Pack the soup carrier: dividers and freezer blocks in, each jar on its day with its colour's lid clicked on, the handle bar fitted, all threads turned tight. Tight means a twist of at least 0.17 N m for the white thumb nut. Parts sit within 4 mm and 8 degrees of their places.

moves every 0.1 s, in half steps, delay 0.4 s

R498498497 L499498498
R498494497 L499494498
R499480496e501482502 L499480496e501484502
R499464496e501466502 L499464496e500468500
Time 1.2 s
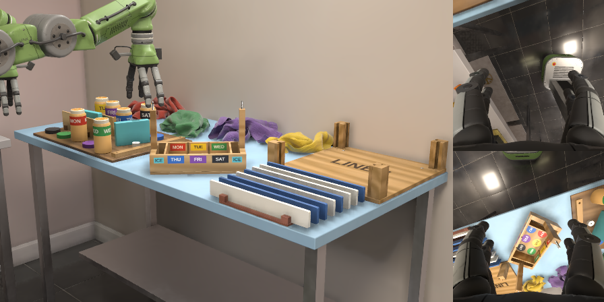C516 R442576652500600500451500587126t518426647i518574647m482574647r482426647e397528591 L329591697500600500549500413126t518574647i518426647m482426647r482574647e309556628

R499450496e501454502 L499454496e500454500
R499500496 L499496498500500500500
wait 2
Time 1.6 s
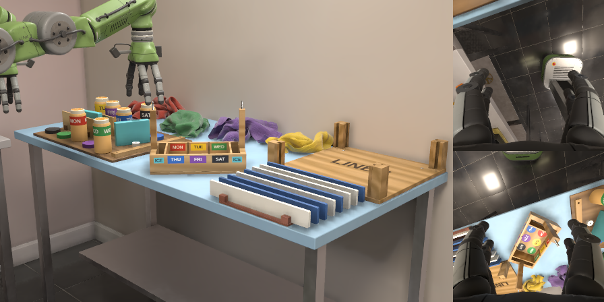C516 R442573652500600500451500587126t518426647i518574647m482574647r482426647e397527591 L329588698500600500549500413126t518574647i518426647m482426647r482574647e309555628

R498498497
hold
R499500491 L503500498502504499500t500496500i500504500m500504500r500496500
R500508483502496499500 L516500501500516500500t500490500i500510500m500510500r500490500
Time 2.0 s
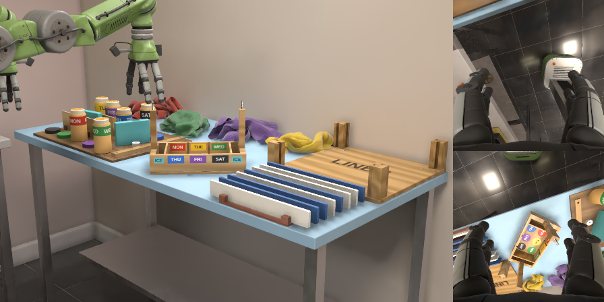C516 R442573652500600500451500587126t518426647i518574647m482574647r482426647e397526591 L329588698500600500549500413126t518574647i518426647m482426647r482574647e309554629

R503520466502492499500 L526500506500528500500t500488500i500512500m500512500r500488500
R506532447500488497500 L533500506500536500500t500490500i500511500m500511500r500489500
R508536428502484496500 L536500506502538499500t500493500i500511500m500511500r500489500
R509538413504482495500 L537498508502538499500t500494500i500511500m500511500r500489500
R511536401504480495500 L536498506500538500500t500495500i500511500m500511500r500489500
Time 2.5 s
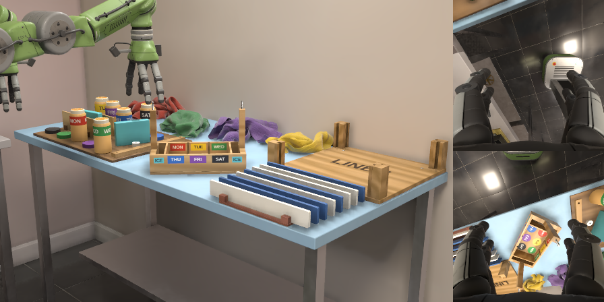C516 R442574651500600500450500587126t518426647i518574647m482574647r482426647e396527590 L330589698500600500544500410123t518570647i518430647m482430647r482570647e309554629

R512532396502478496500 L536496506500540500500t500494500i500511500m500511500r500489500
R512528393502478496500 L536496506502540499500t500493500i500511500m500511500r500489500
R512524393502478496500 L537496508502538499500t500492500i500511500m500511500r500489500
R512522393503480498500 L537494508502538499500t500492500i500512500m500512500r500488500
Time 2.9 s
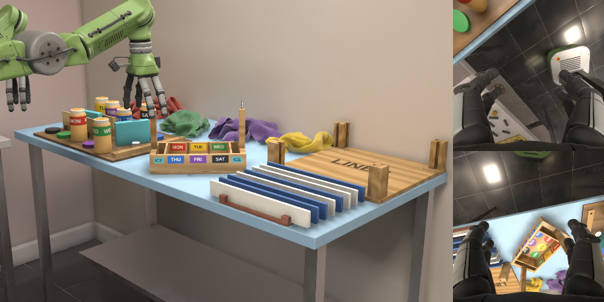C516 R444582637503600503441500581126t518426647i518574647m482574647r482426647e393538578 L338589700500600500518500402097t518558647i518445647m482445647r482555647e311553633

R514522395503480498500 L536494509502538499500t500491500i500512500m500512500r500488500
R514522395502480496500 L536494506502538499500t500491500i500512500m500512500r500488500
R512520393502480496500e472510444 L536494506500538500500t500491500i500512500m500512500r500488500e509500509
R512518393503480498500 L536492506500538500500t500489500i500513500m500513500r500487500
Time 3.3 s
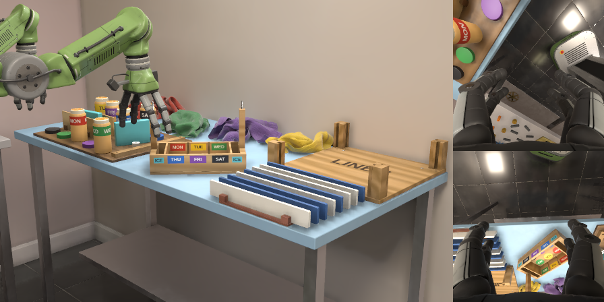C516 R447588612506600507427500568126t518426647i518574647m482574647r482426647e386549558 L347589703500600500485500401074t518549647i518459647m482459647r482541647e316551638

R512518393503480498500 L537490508500538500500t500488500i500512500m500512500r500488500
R510518393503480498500 L537492508500540500500t500487500i500506500m500506500r500494500
R508514394505480497500 L537492508502540499500t500487500i500505500m500505500r500495500
R507512392505480497500 L539492507502538499500t500495499i500504499m500504499r500496499
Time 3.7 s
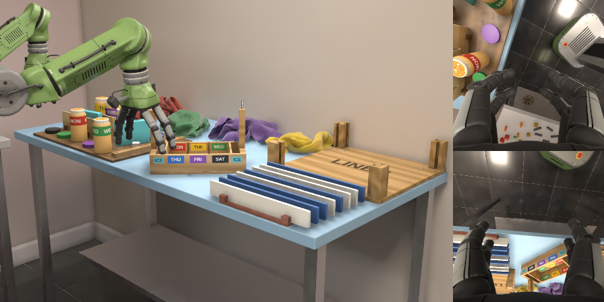C516 R450593592507599511419500558126t518426647i518574647m482574647r482426647e381552548 L355588704500600500460500408052t518539647i518471647m482471647r482529647e318550641

R504510392503480498500e492510471 L536492506502538499500t500490496i500518493m500518493r500482493
R504504392503480498500 L536492506500538500500t500496500i500501500m500501500r500499500
R502502393503480498500 L533492506500534500500t500493498i500509497m500509497r500491497
R500500392503480498500e507496475 L528492505502528499500t500504502i500492503m500492503r500508503
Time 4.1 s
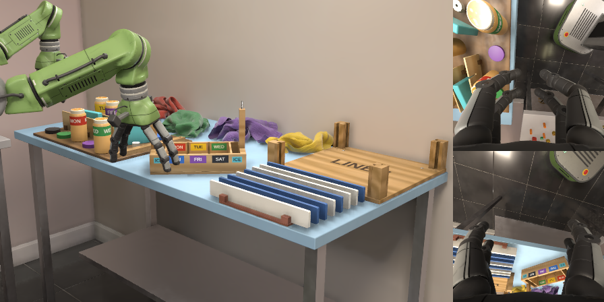C516 R452596569507598516411500545126t518426647i518574647m482574647r482426647e376554539 L363586706500600500435500424027t518524647i518481647m482481647r482519647e323547645

R497500392504480499500e513496474 L514494502500516497500t500500501
R497496392504480499500e516490471
R494494391503478498500e521488468
R492494393504478499500
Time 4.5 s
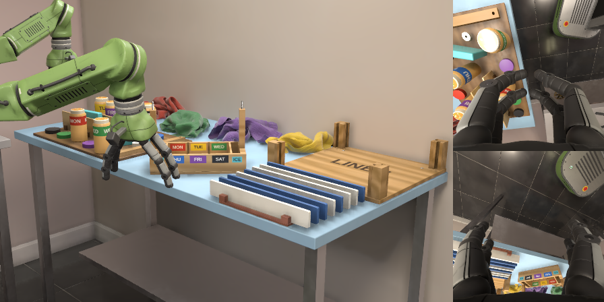C516 R453598546507598521405500531126t518426647i518574647m482574647r482426647e374555532 L371585708499600500416500445011t518516646i518489645m482489645r482511645e328545649

R494492394504480499500
R495492393504480499500
R492492393503480500500
R492490393503480500500
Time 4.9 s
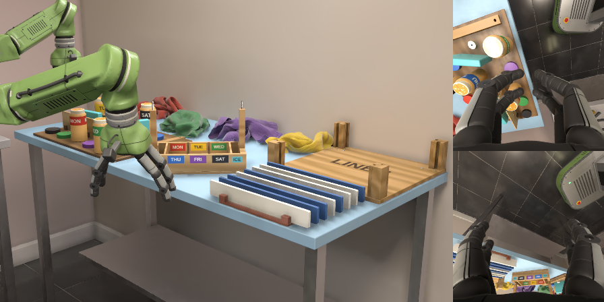C516 R453597523504597526401500516126t518426647i518574647m482574647r482426647e377553526 L374584708500600500413500451016t518516647i518484646m482484646r482516646e329544649

R492490395504480499500
R492492395503480498500
R492494405502482499500
R493494421503486500500e530478449 L497500500
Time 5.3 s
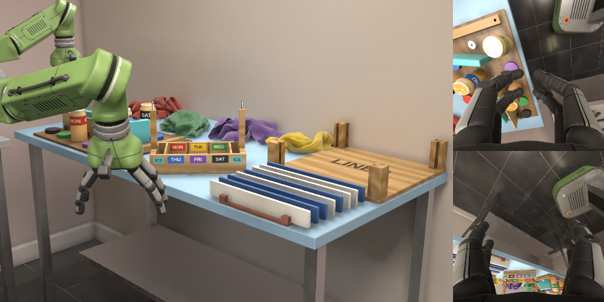C516 R451596496499595530400500499126t518426647i518574647m482574647r482426647e386544513 L374584708500600500413501451016t518516647i518484646m482484646r482516646e329544649

R496496442500490500500e524488461
R496498463500494500500e514496475
R497496485e507500490
Re502502499
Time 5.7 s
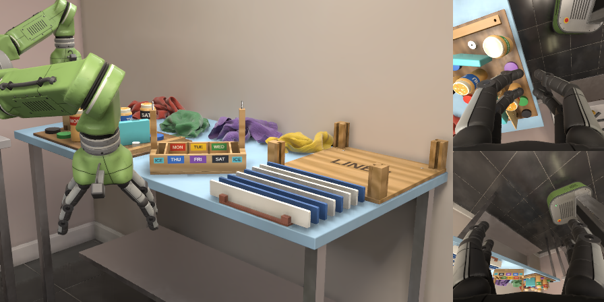C516 R450594475495594534401500485126t518426647i518574647m482574647r482426647e393537500 L374584708500600500413501451016t518516647i518484646m482484646r482516646e329544649

hold
hold
hold
hold
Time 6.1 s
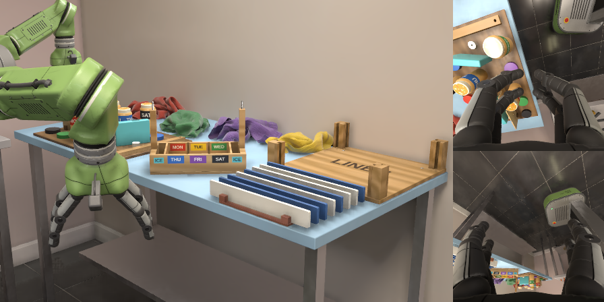C516 R450594468493594535402500481126t518426647i518574647m482574647r482426647e395536497 L374584708500600500413501451016t518516647i518484646m482484646r482516646e329544649

hold
R496498501 L496500501
hold
L496498501
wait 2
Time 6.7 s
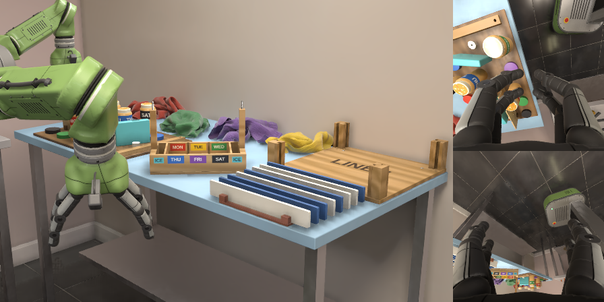C516 R450594468493594534402500481126t518426647i518574647m482574647r482426647e395537497 L373584708500600500413501451016t518516647i518484646m482484646r482516646e329544649

B503499502
B511497507
B520495513
B530493519
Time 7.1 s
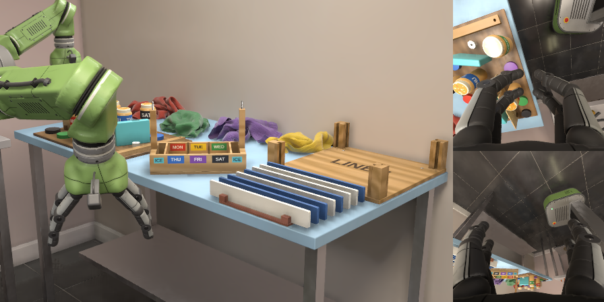C516 R449594468493594534402500481126t518426647i518574647m482574647r482426647e395537497 L373584708500600500413501451016t518516647i518484646m482484646r482516646e329544649

B538492524
B545490528
B550489531
B553488534
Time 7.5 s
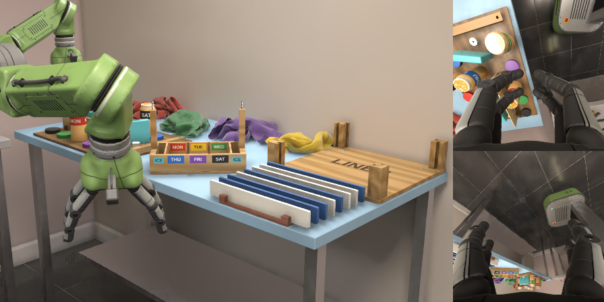C516 R459593475493594534403501477126t518426647i518574647m482574647r482426647e405537502 L375584712501600501415501448016t518516647i518484646m482484646r482516646e333544652

B555488535
B554488535
B552489533
B548490531
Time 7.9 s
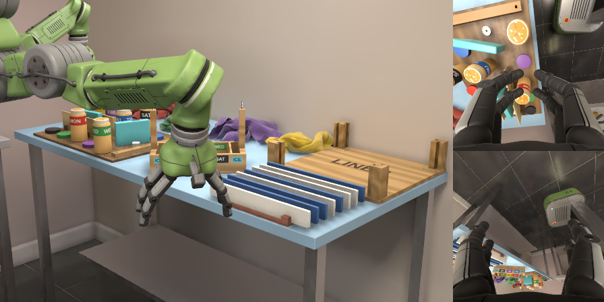C516 R489594496489594533405500468126t518426647i518574647m482574647r482426647e431537518 L383584724500600501420501440016t518516647i518484646m482484646r482516646e346544660

L494500499500500500500 B543491527
B536492523
L493498497 B528493518
B519495512
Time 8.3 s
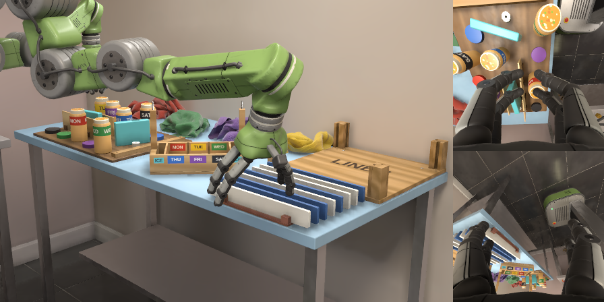C516 R518594522485594532409500459126t518426647i518574647m482574647r482426647e457537537 L389584738500600500426500432016t518516647i518484646m482484646r482516646e358544670

B509498506
hold
hold
hold
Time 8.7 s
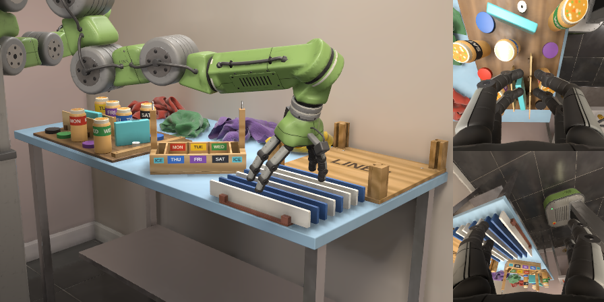C516 R532594537484594531411500454126t518426647i518574647m482574647r482426647e471536549 L392585746500600500430500428016t518516647i518484646m482484646r482516646e365544676

hold
hold
hold
hold
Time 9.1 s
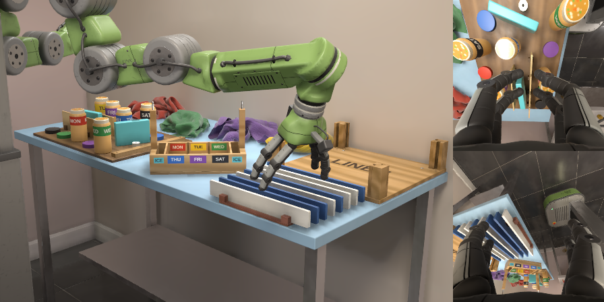C516 R532594537484594531411500454126t518426647i518574647m482574647r482426647e472536550 L390584746500600501430501428016t518516647i518484646m482484646r482516646e365544676

hold
hold
L494512499
L496528498
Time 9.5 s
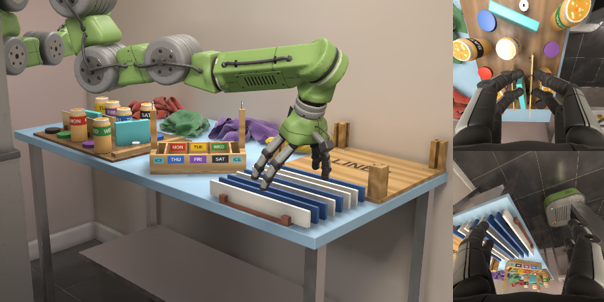C516 R533594538484594531411500454126t518426647i518574647m482574647r482426647e472537550 L391584746500600500430500428016t518516647i518484646m482484646r482516646e365544677

L495548496
L494560495
L491566494
L490564493
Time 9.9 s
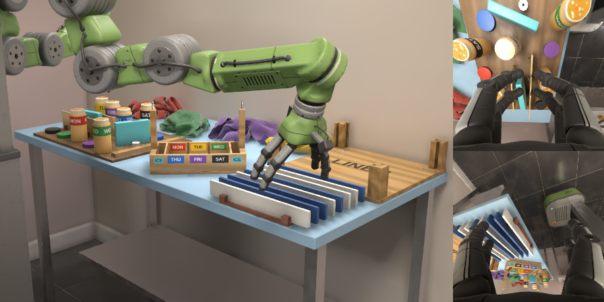C516 R532594538484594531411500454126t518426647i518574647m482574647r482426647e472537550 L391586746500600500430500428016t518516647i518484646m482484646r482516646e365545677

L491552494
L495534496
L496516498
hold
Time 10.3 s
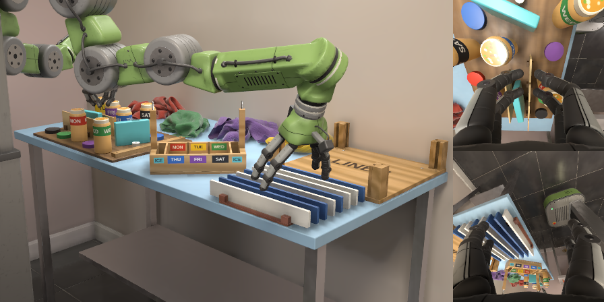C516 R532594538484594531411500454126t518426647i518574647m482574647r482426647e472537550 L390599745500600500430500428016t518516647i518484646m482484646r482516646e364553675

hold
hold
hold
L498510501
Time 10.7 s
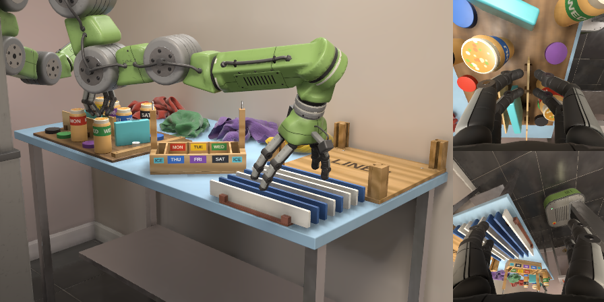C516 R532594538484594531411500454126t518426647i518574647m482574647r482426647e472537550 L389606744500600500430500428016t518516647i518484646m482484646r482516646e363558673

L498520501
L497530500
L497534500
L497530500
L497522500
hold
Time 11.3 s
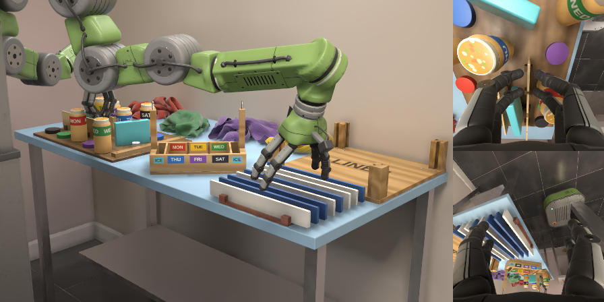C516 R532594538484594531411500454126t518426647i518574647m482574647r482426647e472537550 L389608744500600500430500428016t518516647i518484646m482484646r482516646e363559673

L497502500
hold
Lt500495500i500505500m500505500r500495500
hold
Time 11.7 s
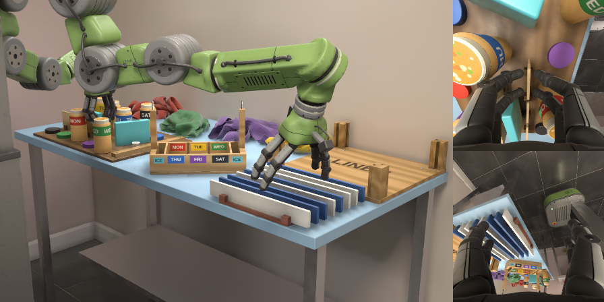C516 R532594538484594531411500454126t518426647i518574647m482574647r482426647e472537550 L389615744500600500430500428016t518516647i518484646m482484646r482516646e363562672

Lt500495500i500505500m500505500r500495500
Lt500495500i500505500m500505500r500495500
Lt500495500i500505500m500505500r500495500
Lt500495500i500505500m500505500r500495500
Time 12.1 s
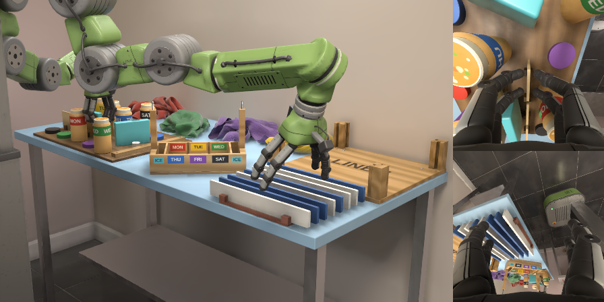C516 R532594538484594531411500454126t518426647i518574647m482574647r482426647e472537550 L389614744500600500430500428010t518513647i518487647m482487647r482513647e363562672

Lt500499500i500501500m500501500r500499500
Lt500493496i500511495m500510495r500490495
Lt500487492i500520489m500520489r500481489
Lt500482490i500526485m500526485r500474485
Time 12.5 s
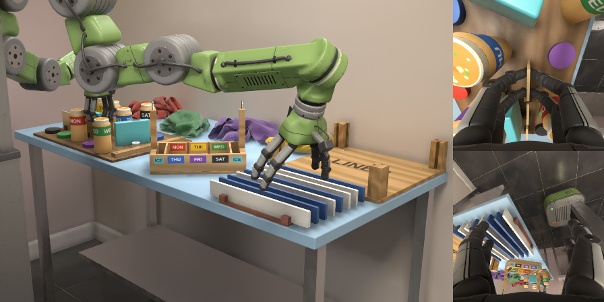C516 R532594538484594531411500454126t518426647i518574647m482574647r482426647e472537550 L389614744500600501430500428002t518509647i518490647m482491647r482509647e363562672

Lr500476486
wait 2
L497484500
L497464500
L499444498
L504430495
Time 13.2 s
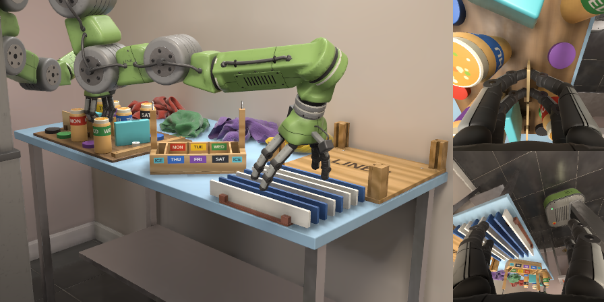C516 R532594538484594531411500454126t518426647i518574647m482574647r482426647e472537550 L389614744500600500430500428000t518507646i518492646m482492646r482507646e363562672

L517424483497504500500
L532426470497506500500
L548434454500508500500
L562444439500510500500
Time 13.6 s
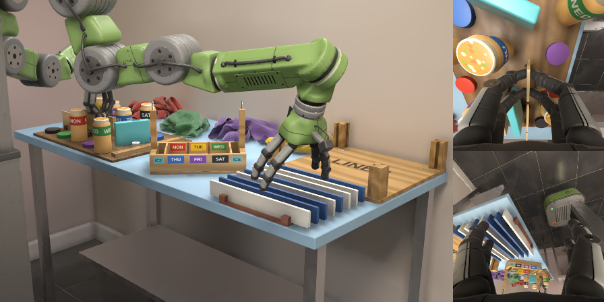C516 R532594538484594531411500454126t518426647i518574647m482574647r482426647e472537550 L390603744500600501430501428000t518507646i518492646m482492646r482507646e364558673

L572458429498514501500
L576472427498514501500
L580482426497516500500
L583488427499516498500
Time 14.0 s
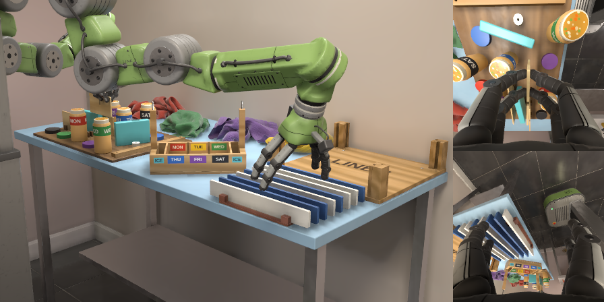C516 R532594538484594531411500454126t518426647i518574647m482574647r482426647e472537550 L400589734500600501426501432000t518507646i518492646m482492646r482507646e366551669

L584492428499518498500
L582496429499520498500
L585498430499520498500
L585498430499522498500e540494491
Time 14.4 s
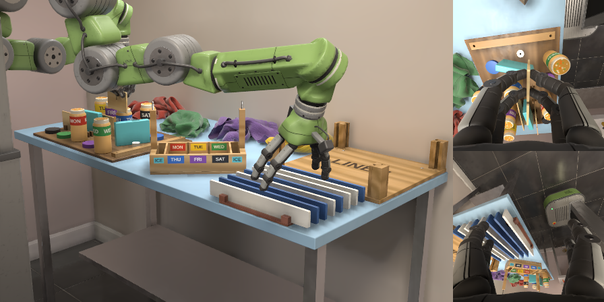C516 R532594538484594531411500454126t518426647i518574647m482574647r482426647e472537550 L418584718500600501419500441000t518507646i518492646m482492646r482507646e371548663

L585500430499522498500e543492492
L582504429499524498500e545496490
L580512426499526498500e545496488
L577518426500526497500e542496483
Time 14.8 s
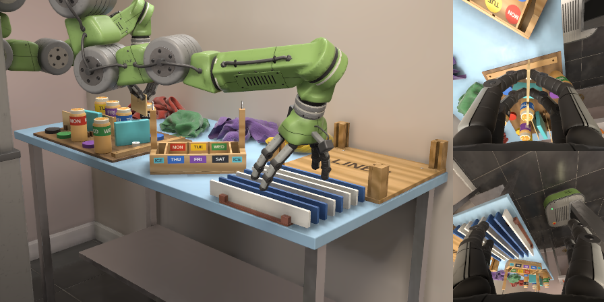C516 R532594538484594531411500454126t518426647i518574647m482574647r482426647e472536550 L437584703500600500411500455000t518507646i518492646m482492646r482507646e378548660

L569528421500526497500
L560536418499526498500
L547542425499526498500
L537544435500524497500
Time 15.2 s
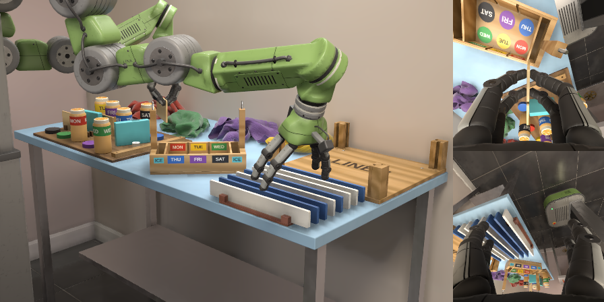C516 R532594538484594531411500454126t518426647i518574647m482574647r482426647e472537550 L453586689499600500405499470000t518507646i518492646m482492646r482507646e386546658

L524538451500518497500
L514526468498510497500
L504514485499504498500
hold
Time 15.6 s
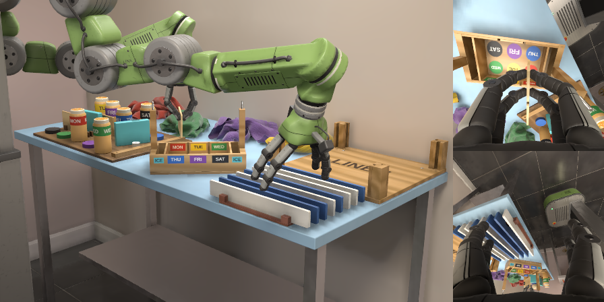C516 R532594538484594531411500454126t518426647i518574647m482574647r482426647e472537550 L466594672499600500401499489000t518507646i518492646m482492646r482507646e393549653

hold
L497498502499500498500
hold
L498500501496502498500
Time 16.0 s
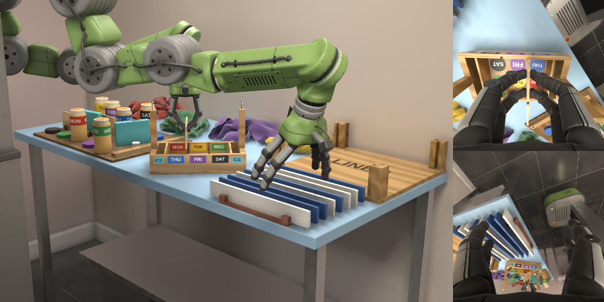C516 R532594538484594531411500454126t518426647i518574647m482574647r482426647e472537550 L469599666500600500400500495000t518507646i518492646m482492646r482507646e395553650

L498502501490502497500
L498504504489500498500
L498506504493500497500
L498506501
